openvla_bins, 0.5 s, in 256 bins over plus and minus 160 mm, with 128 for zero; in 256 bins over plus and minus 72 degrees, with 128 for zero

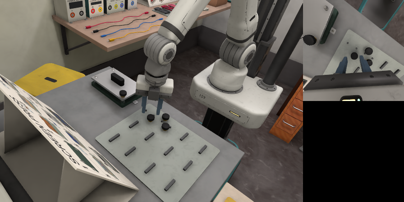R -1 29 736, -11 76 64, 99 13 1, 38. Camera 544, 11 -77 -63

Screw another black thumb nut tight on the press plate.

130 131 129 129 124 125 88
